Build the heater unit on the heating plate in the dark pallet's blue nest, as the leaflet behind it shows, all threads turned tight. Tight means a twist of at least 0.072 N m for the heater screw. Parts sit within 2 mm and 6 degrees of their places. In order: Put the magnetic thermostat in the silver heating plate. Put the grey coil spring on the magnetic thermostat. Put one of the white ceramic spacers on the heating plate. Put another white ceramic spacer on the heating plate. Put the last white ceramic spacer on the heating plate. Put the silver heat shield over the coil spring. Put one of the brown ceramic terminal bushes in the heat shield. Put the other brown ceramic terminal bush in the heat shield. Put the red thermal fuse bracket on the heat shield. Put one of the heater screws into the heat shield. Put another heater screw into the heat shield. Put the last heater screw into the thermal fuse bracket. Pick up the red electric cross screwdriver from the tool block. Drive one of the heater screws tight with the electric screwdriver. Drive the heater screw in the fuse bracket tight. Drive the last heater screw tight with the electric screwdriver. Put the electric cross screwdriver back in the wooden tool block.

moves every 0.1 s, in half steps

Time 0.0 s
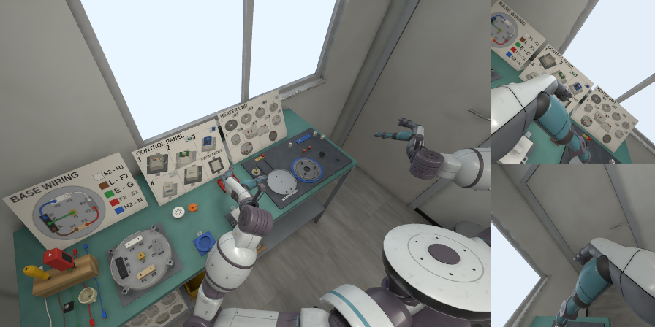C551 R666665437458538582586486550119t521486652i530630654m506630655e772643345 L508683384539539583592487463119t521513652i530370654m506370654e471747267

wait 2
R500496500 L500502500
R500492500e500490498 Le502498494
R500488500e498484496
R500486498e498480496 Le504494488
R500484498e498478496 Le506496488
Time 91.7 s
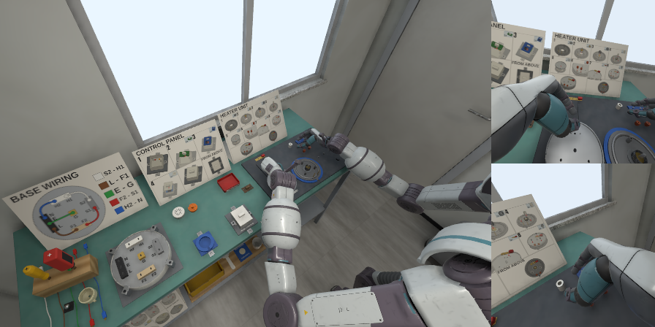C551 R589744489432572513519500598021t521529653i523587655m508554593e713736390 L549727428542576549576500435002t521458653i524426655m509446592e538708270

R462530507
R466526507
R470522507
R474522505
R478518505
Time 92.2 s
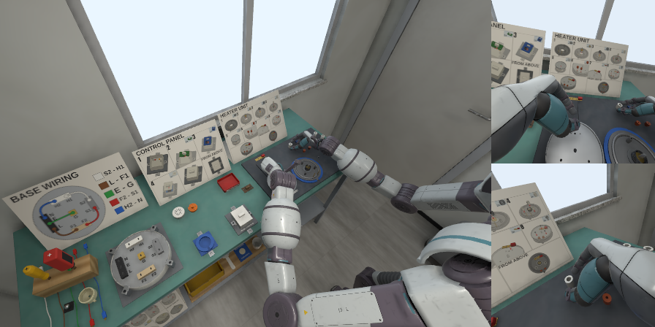C551 R581751491432572513519500598021t521529653i523587655m508554593e705736390 L549727428542576549576500435002t521458653i524426655m509446592e538708270

R486512502
R494504500
hold
hold
Rt500503500i500495500
Rt500504500i500494500
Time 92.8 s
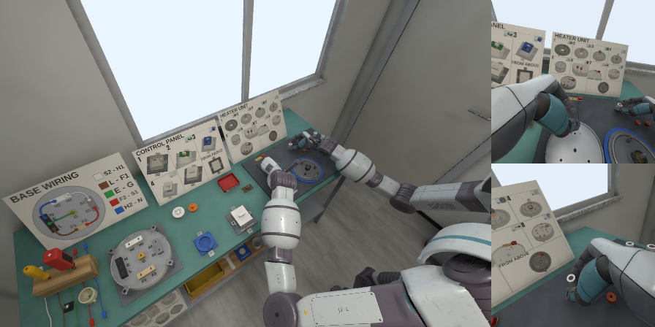C551 R580752491432572513519500598019t522530653i523585655m508554593e704736390 L549727428542576549576500435002t521458653i524426655m509446592e538708270

Rt500504500i501494500
Rt500504500i501494500
Rt500503500i501494500
Rt499504500i500494500
Rt499504500i500494500
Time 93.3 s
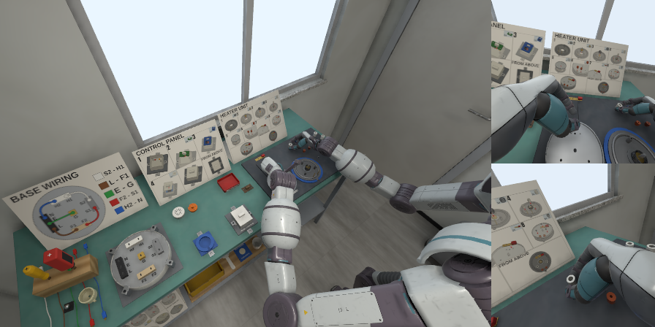C551 R580752491432572514519500598009t522535653i524575655m508554593e704736390 L549727428542576549576500435002t521458653i524426655m509446592e538708270

Rt499504500i500494500
Rt500501500i501498499
Rt500505499i501494498m500500498
Rt501509497i502490496m500499496
Rt501512496i502488496
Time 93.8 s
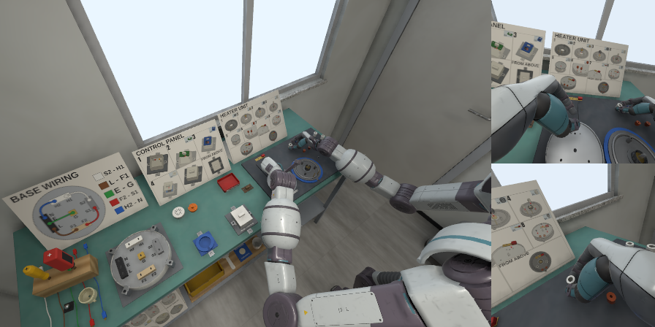C551 R580752491432572513519500598006t522537653i524572655m508554590e704736390 L549727428542576549576500435002t521458653i524426655m509446592e538708270

R500486500t500510497i501491497m500500496
R500460500t500507499i500494499m500500496e502494514
R506432490500498500500t501505499i500495499m500500496e510492518
R521420473500494500500t502505499m500500496e528494515
R535432447500488500500m500500496e552502503
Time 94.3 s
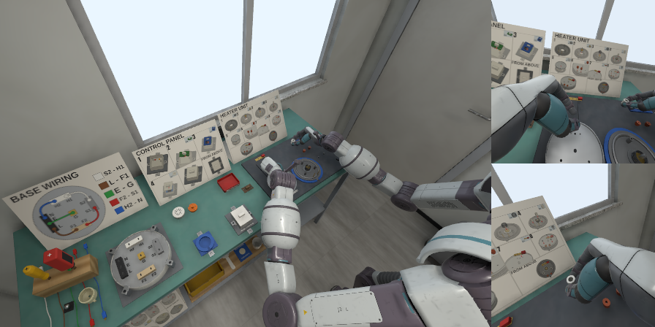C551 R583738487432572512517500599006t521537653i524573655m508554584e706735392 L548727428542576549576500435002t521458653i524426655m509446592e538708270

R552462425500482500500t502506499i501493498m500501497
R560492410498476500500t501507499i501492498m500501497
R564498408498476500500t502509498i502491497
R562498408498476500500t502510498i502490497m500501497e609500479
R562502408498476500500t502511497i502489496e613492481
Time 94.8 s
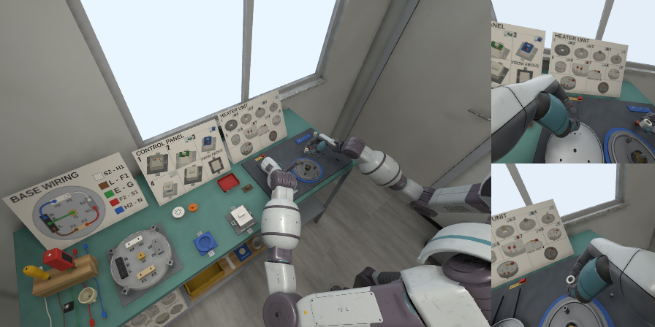C551 R598735464431572499499500600006t521537653i525572655m508555580e729737386 L549727428542576549576500435002t521458653i524426655m509446592e538708270

R560506410498476500500t502512497
R558510415498476500500
R544522433498480500500
R525536463
R508536486
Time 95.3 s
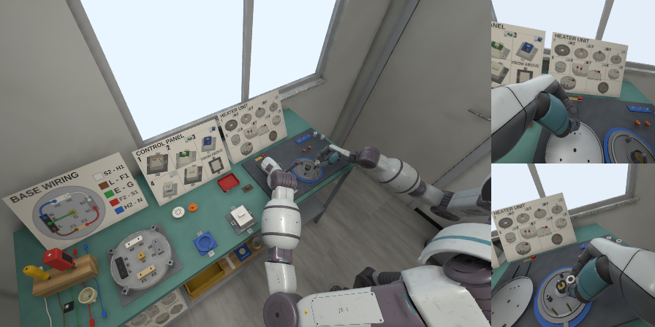C551 R609740448432573489485500599006t521538653i525572655m508556579e750735380 L549727428542576549576500435002t521458653i524426655m509446592e538708270

R502520496t502508499i500492498
Rt502505499i500496499
Rm500500501
Ri501494498m500500502
R500504502i501494498
